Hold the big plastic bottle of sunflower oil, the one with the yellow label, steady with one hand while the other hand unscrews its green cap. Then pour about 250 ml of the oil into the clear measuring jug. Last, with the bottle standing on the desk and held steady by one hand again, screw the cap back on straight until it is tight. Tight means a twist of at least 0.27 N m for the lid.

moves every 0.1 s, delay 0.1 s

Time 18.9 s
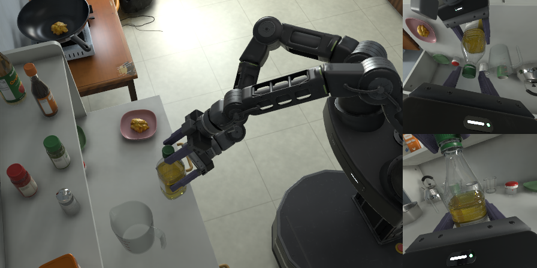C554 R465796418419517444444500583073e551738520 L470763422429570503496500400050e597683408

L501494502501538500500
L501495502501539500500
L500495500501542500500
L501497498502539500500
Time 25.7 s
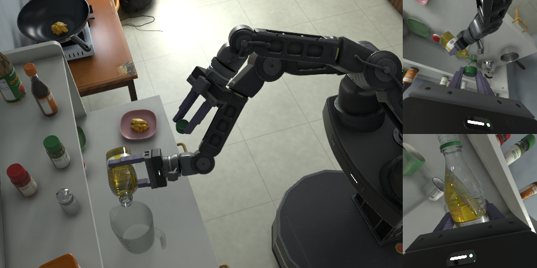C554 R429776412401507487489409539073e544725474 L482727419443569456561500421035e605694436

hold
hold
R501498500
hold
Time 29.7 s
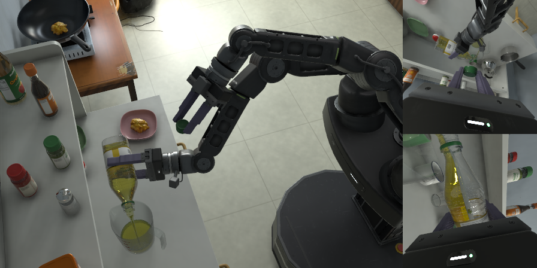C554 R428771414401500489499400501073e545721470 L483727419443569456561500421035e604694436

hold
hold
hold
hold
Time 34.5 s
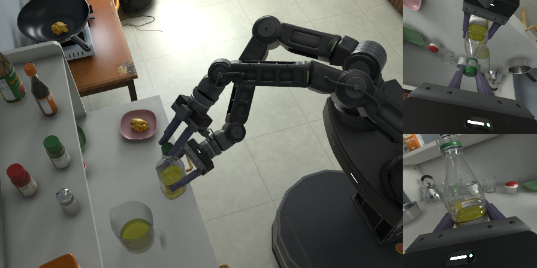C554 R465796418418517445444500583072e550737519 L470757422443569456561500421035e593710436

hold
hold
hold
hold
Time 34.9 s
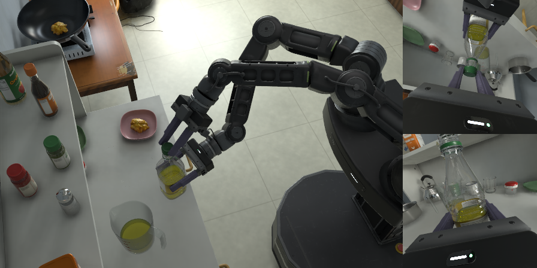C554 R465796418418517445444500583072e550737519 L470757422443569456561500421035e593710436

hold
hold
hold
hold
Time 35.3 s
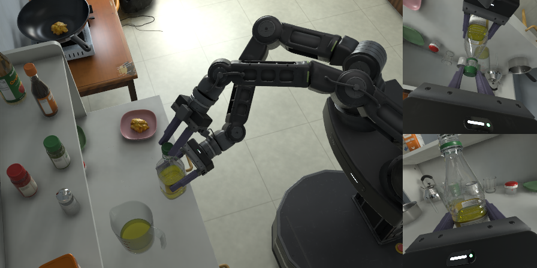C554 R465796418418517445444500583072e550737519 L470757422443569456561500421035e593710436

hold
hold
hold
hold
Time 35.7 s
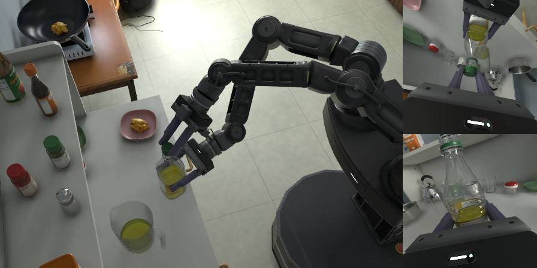C554 R465796418418517445444500583072e550737519 L470757422443569456561500421035e593710436

hold
hold
hold
hold
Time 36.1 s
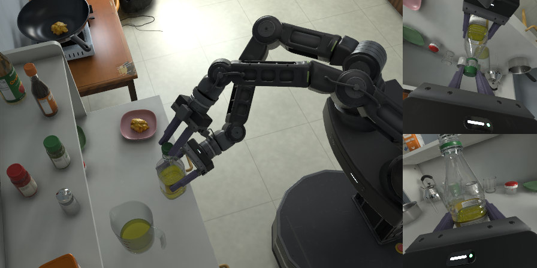C554 R465796418418517445444500583072e550737519 L470757422443569456561500421035e593710436

L502500499
L502501500
L502503500
L502504499
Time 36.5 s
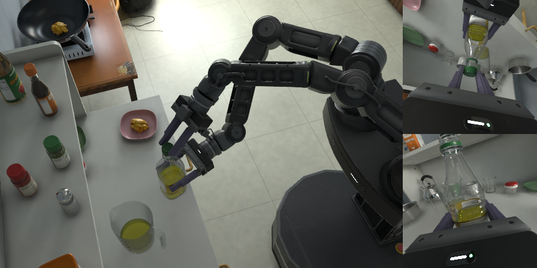C554 R465796418418517445444500583072e550737519 L470757422443569456561500421035e593710436

L502506499
L502509499
L502511498
R501499499 L501512498
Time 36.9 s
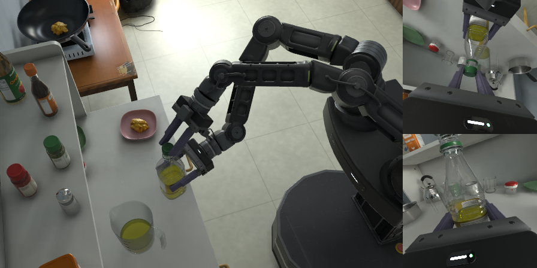C554 R465796418418517445444500583073e550737519 L470758422441568456561500420035e594711437

L502513498502499497500
hold
hold
L501508497
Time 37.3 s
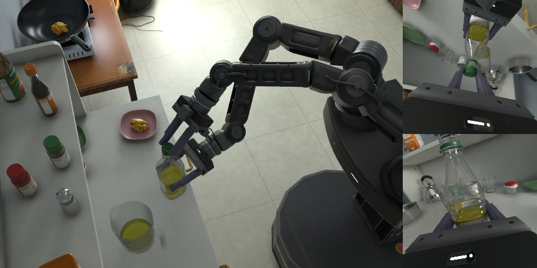C554 R465796418418517445444500583073e550737519 L470758422441567455561500421035e594711437

L501505497
L501504496
L502504497
L503505497
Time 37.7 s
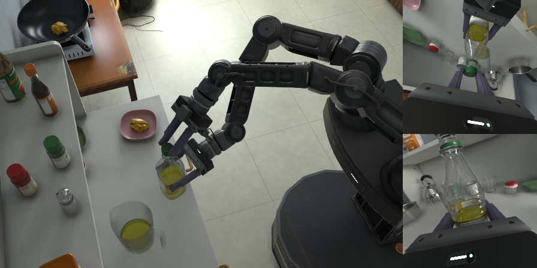C554 R465796418418518445444500583073e550736519 L470758422442569456561500421035e593711436

L504505498
L503505499
hold
L502504499
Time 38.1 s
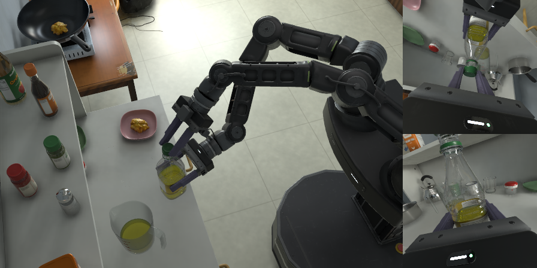C554 R465796418418517445444500583072e550737519 L470758422442569456561500421035e593711436

L502504499
L501504499
hold
L501504498
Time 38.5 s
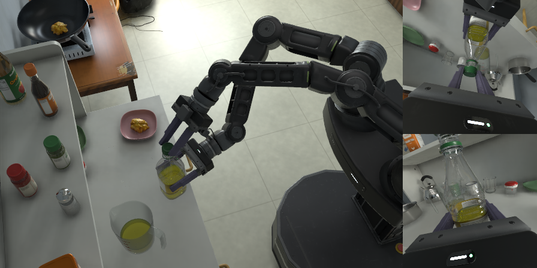C554 R465796418418517445444500583073e550737519 L470758422443569456561500421035e593711436

L501505497
L502506497
L503508498
L502510498
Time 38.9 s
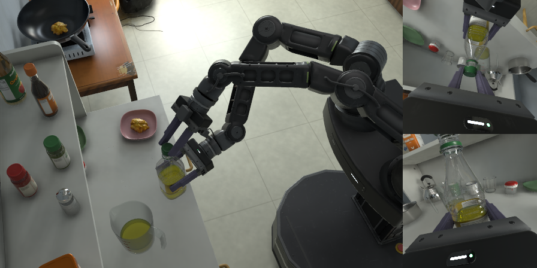C554 R465796418418518445444500583073e550737519 L470758422442568456561500421035e593711437

L502512498
hold
hold
L501508497
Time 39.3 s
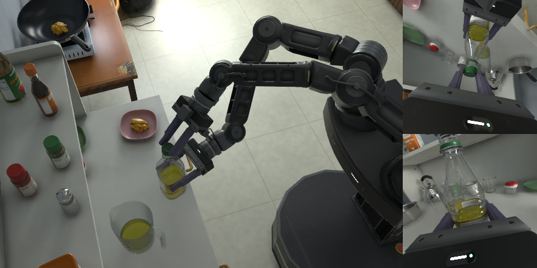C554 R465796418418517445444500583073e550737519 L470758422441567455561500421035e593711437

L500505496
L501504495
hold
L504504497
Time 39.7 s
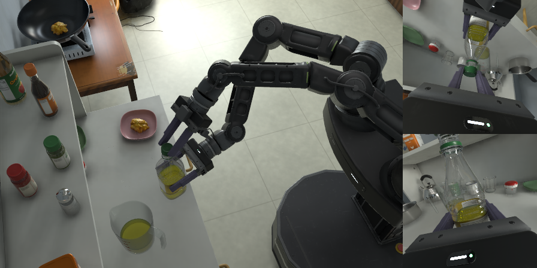C554 R465796418418518445444500583073e550736519 L470758422442569456561500421035e593711436

L505504498
L504499501e502502504
L503499502
L501499503
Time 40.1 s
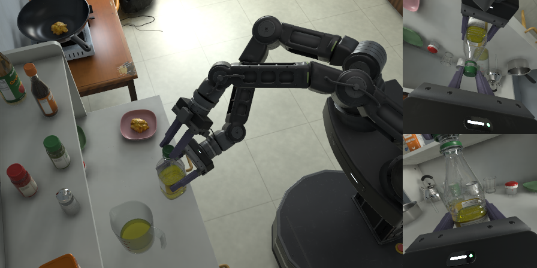C554 R465796418418517445444499583072e550737519 L471759421443570456561500421035e593711437

L500498502
L499499500
L499499499
L500499497
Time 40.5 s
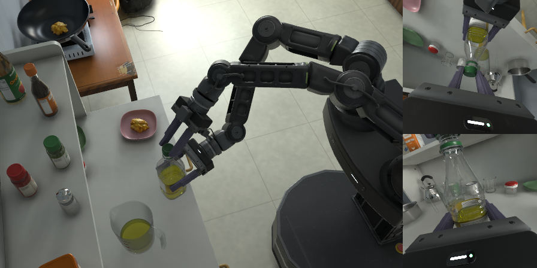C554 R465796418419518445444500583072e550736519 L470759422443570456561500421035e592712436

L501499497
L502501498
L503503499
L503504499
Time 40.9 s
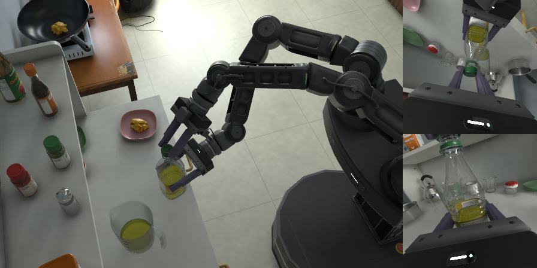C554 R465796418419518445444500583072e550736519 L470760422443570456561500421035e592712436

L502503500
L502501499
hold
hold
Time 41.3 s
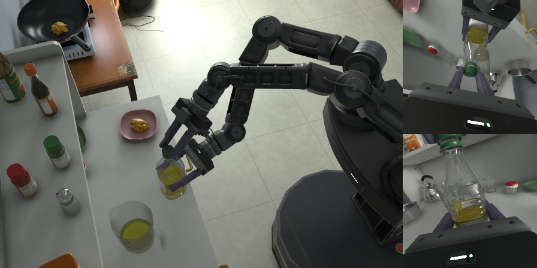C554 R465796418419517445444500583072e550737519 L470761422443570456561500421035e593712437

L501501499500508500500
L500501499500517500500
L501501499500526500500
L501502499500533500500
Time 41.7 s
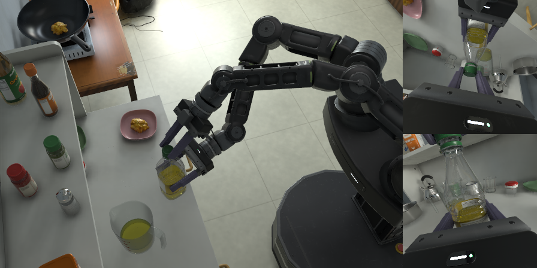C554 R465796418418517445444500583072e550737519 L470761422437570467546500411035e599701437

L502503500500535500500
L502504501500536499500
L502505502500536499500
L502505502500536499500
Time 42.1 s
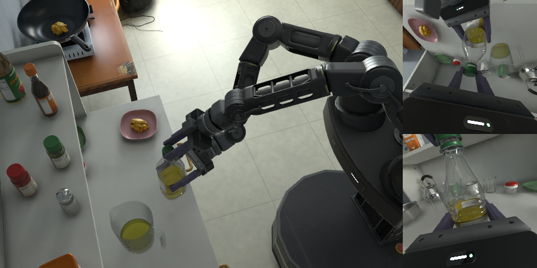C554 R465796418418518445444499583073e550737519 L470761422428569499501500400035e599685418

L502504502500536499500
L503503502500537499500
L503502502500538499500
L503501502500537500500
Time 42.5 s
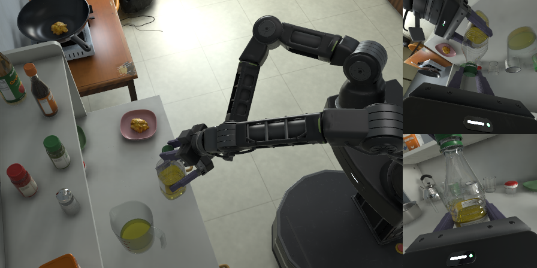C554 R465797418418518445444500583073e550736519 L470761423438570536449500414035e591686383

L503501501501530500500
L503501500501521500515
L503500500500512500500
hold
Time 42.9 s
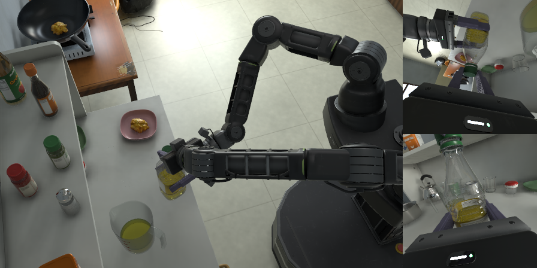C554 R465797418418518445444500583072e550736519 L470761424461569560416499446035e581704374

hold
hold
L502500499501500499500
hold
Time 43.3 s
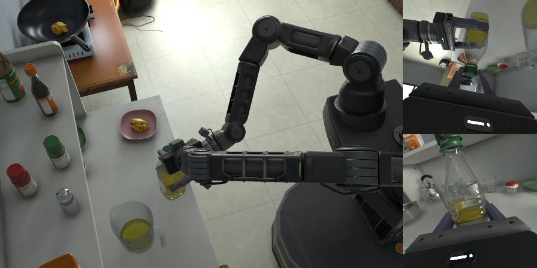C554 R465797418419518445444500583072e550736519 L471761424462570561415499448035e581704374

hold
L502499500500499500500
L501499500500492500500
L500498499500482500500
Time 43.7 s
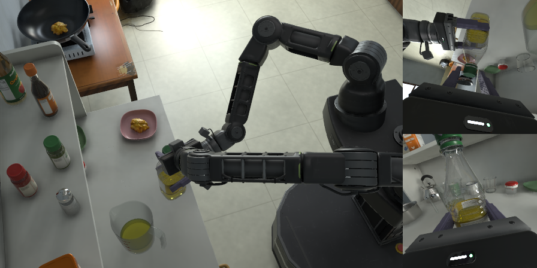C554 R465796418419518445444500583072e550736519 L471761424461569561416501446050e582702373

L501498500499471500500e523458513
L501500499499462500500
L501500497499460500500
L501500496500462500500
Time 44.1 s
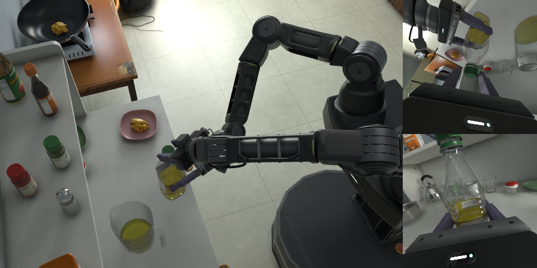C554 R465796418418518445444500583072e550737519 L470762424441570541443501418050e590688380

L500499497499463500500
L500498497499463500500
L500495497499462501500
L499494497498459501500
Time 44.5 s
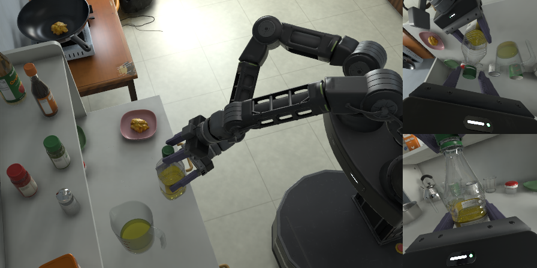C554 R465797418419518445444500583072e550737519 L470763422429571504496501400050e597683413

L500494500498458501500
L502497503499465501500
L504500501499476501460
L503501499499487500460
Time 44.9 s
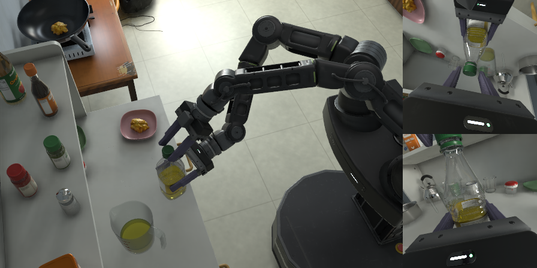C554 R465797418418518445444500583072e550736519 L470761422440570461555501417050e594709437

L502500500499496500460
L502500500499500500460
L502499499500500500463
L502499499500500500500
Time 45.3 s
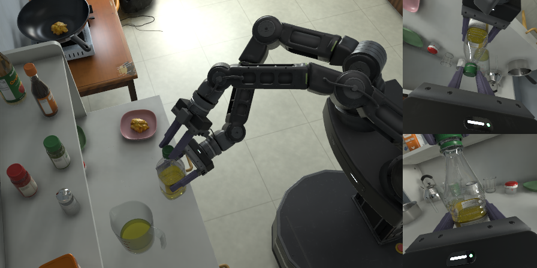C554 R465796418418517445444500583072e550737519 L470761422443570456561500421036e593712436

L502499499500502500500
L501499499500508500500
L501499499500516500500
L501499500500525500500
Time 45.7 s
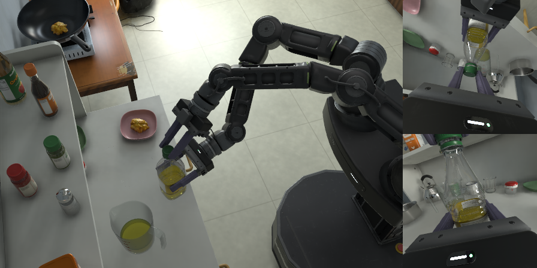C554 R465796418418518445444499583072e550737519 L470761422440570461554500416035e597706437

L501500500500532500500
L502502500500536499500
L502503501500537499500
L502503502500536499500
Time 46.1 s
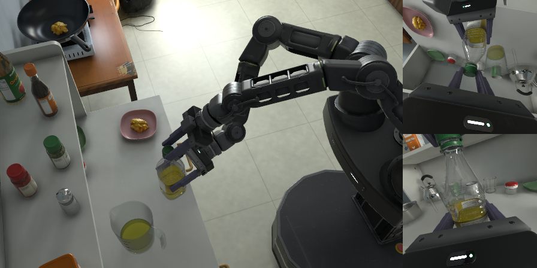C554 R465796418418517445444499583072e550737519 L470761422429570490515500401035e600689426

L503503502500535499500
L503503502500536499500
L503502502500537499500
L502501501500537499500
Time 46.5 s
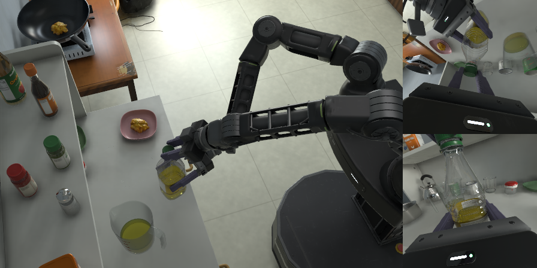C554 R465796418418518445444499583073e550736519 L470761423433569527461500408035e593683389

L503501501500536499500
L503500500501530499500
L503500499501522500500
L503500499501512500500
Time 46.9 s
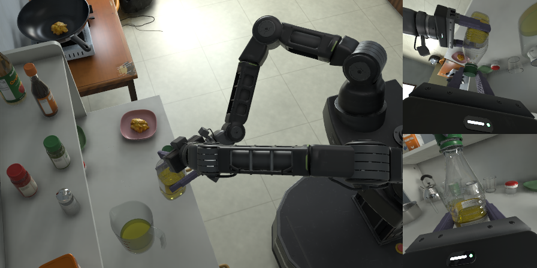C554 R465797418419518445444500583072e550736519 L470761424456570557421500439035e583700373

hold
hold
L502500499500500499515
hold
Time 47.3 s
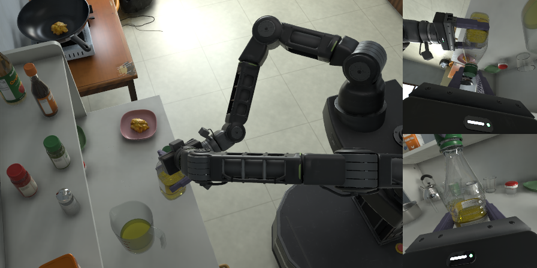C554 R465796418418518445444499583072e550736519 L471761424462569561415499448035e581705373

hold
hold
hold
hold
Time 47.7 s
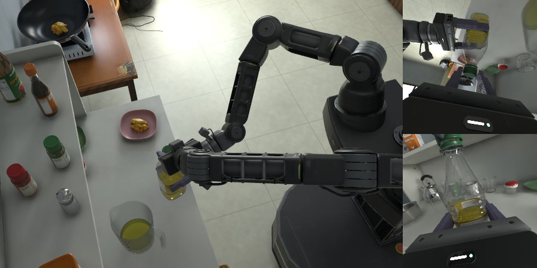C554 R465796418418518445444500583072e550737519 L471761424463570561415500448050e580705374

L501498500500499500500
L501498500500492500500
L501499500500482500500
L501499499500471500500
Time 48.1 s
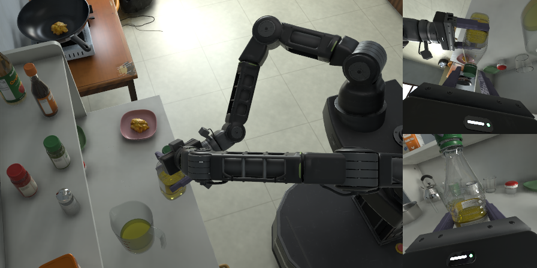C554 R465796418419518445444500583072e550736519 L470761424460570559417500444050e582703373

L501500498500461500500
L501500498499459500500
L501499498499461500500
L500498497499462500500
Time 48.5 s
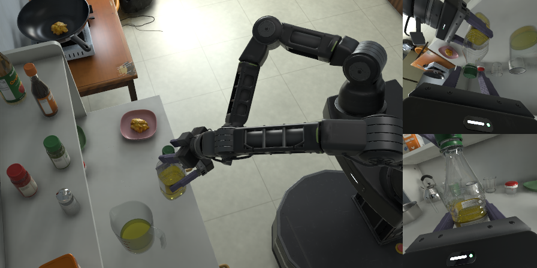C554 R465796418418518445444500583072e550737519 L471762423434570527463501407050e594682393

L499497496499462501500e515509589
L499496497499462501500e512528586
L500495497499459501500e504548578
L501495500498459501500
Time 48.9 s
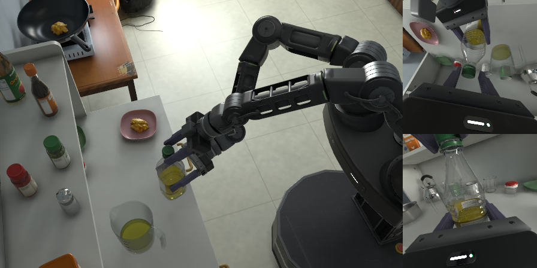C554 R465797418418518445444500583072e550737519 L470762421430571487520501402050e599692428

L502497502498466501500
L503500502499477500460
L503501499499488500460
L503500499499496500460
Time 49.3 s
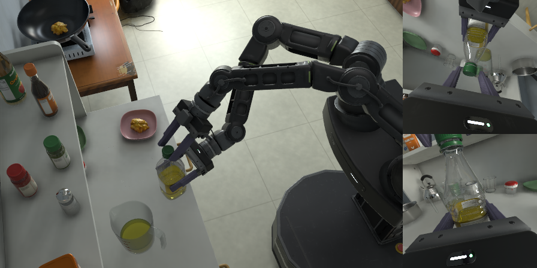C554 R465797418418518445444500583072e550736519 L470761422443570457560500420050e592709435

L502499500500500500460
L502499500500500500461
hold
L501499499500502500500
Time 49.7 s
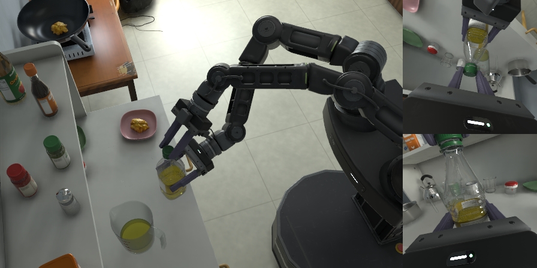C554 R465796418418518445444499583072e550737519 L470761422443570456561500421035e592710435

L501499499500507500500
L501499499500514500500
L501499500500523500500
L501500500500529500500
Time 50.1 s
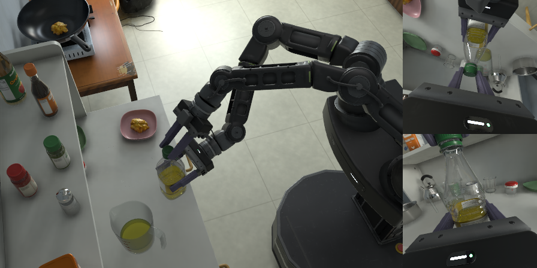C554 R465797418419518445444499583072e550737519 L470761422439570463552500415035e595704435

L502501500500531500500
L502502500500532499500
L502503501500533499500
L502503501500533499500
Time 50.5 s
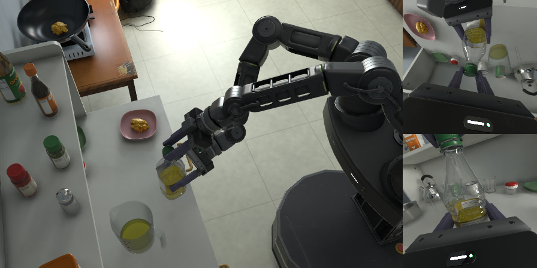C554 R465796418418518445444499583072e550737519 L470761422428569494508500400035e599686419

L503503502500533499500
L503503502500533499500
L502502501500533499500
L502501500501531499500
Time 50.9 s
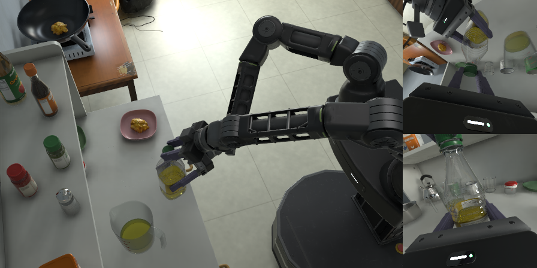C554 R465796418418518445444499583073e550736519 L470761423434569528460499408035e592684385

L503501500501525499500
L504501500501518499500
L503501500500510500500
hold
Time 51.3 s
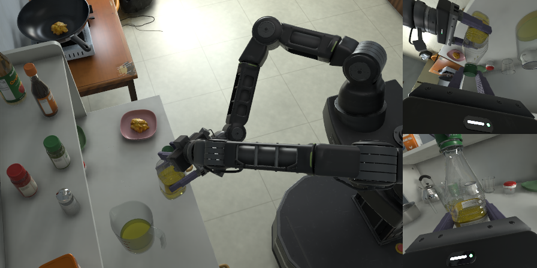C554 R465797418417518447446500584073e550736518 L470761424448569550431500428035e587695371

hold
L502501499500503499531
hold
hold
